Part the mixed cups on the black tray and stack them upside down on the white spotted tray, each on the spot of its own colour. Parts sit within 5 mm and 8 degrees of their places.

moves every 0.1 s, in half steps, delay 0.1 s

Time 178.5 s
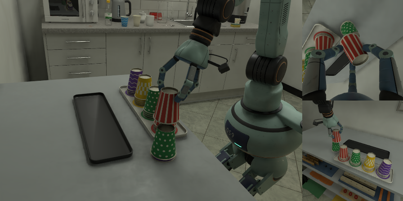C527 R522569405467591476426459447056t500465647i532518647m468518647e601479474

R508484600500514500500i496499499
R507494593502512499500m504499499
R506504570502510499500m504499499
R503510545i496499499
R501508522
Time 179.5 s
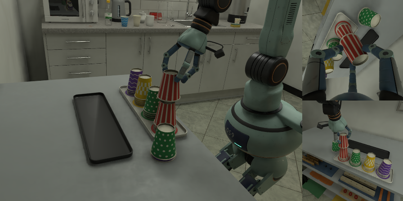C527 R524567429464591480420459456055t500465647i531518647m469518647e617477483

R502522499i495499499
R501544497m504499499
R500562496499500503500
R500572496497500503500
R501566497
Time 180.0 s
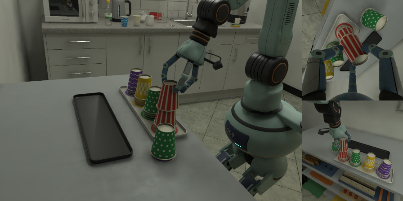C527 R524577429463591479421458456054t500465647i531517647m469518647e614477482

R500552500
R500538500
R500524500t500494500i500503500m499502499
R501514502t500493500i502504500m498503499
Ri503504500m497503500
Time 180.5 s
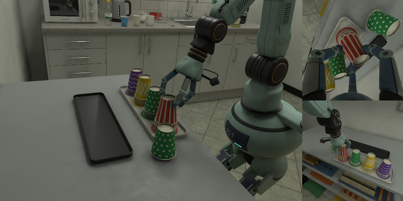C527 R524588429463590479421457456058t500462647i531519647m468519646e607478478

R500500500i503503500m498503500
Ri503501500m498501500
Ri503500500m498500500
Ri502499500
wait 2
R499478498500496500500
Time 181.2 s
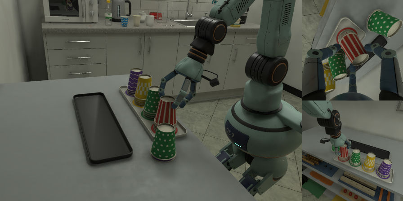C527 R524589429463590479421457456067t500458647i536521647m464521646e607478478

R499456494502492499500
R498442472502490499500
R494446443501488497500t500498500i502501500m498501501
R490480421501486497500
R489522408502486499500
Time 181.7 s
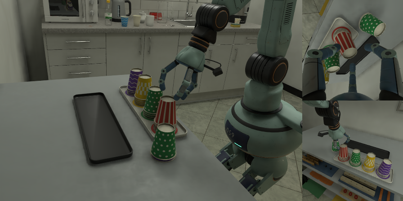C527 R524578422465591477424458450068t500458647i536521647m464521646e609478479

R490542406500486500500
R492544411500486500500
R494534434500488500500
R496522458
R499510478497496499500
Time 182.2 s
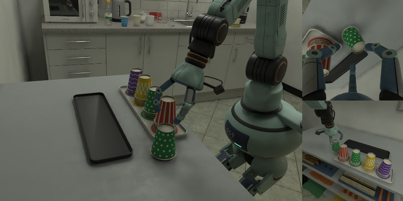C527 R521586400469592475430460440071t500456647i538522647m462522647e594482467

hold
R500502500498500501500
hold
R500500500
R500502500
